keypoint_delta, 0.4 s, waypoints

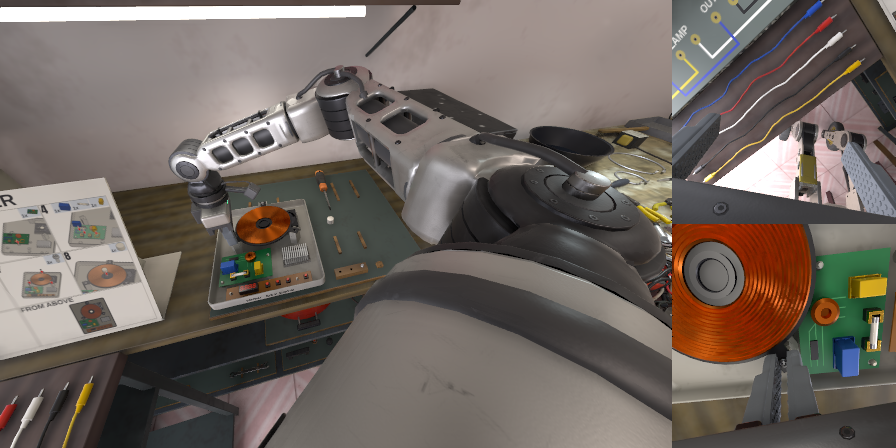R -256 413 365, 0 100 0, 37 0 -93, 8. L -468 206 -91, 0 100 0, 62 0 79, 110. Base. Head -52 45. Camera 1287, 0 71 71, 100 0 0

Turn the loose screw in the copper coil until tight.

R500500500516500497483500503
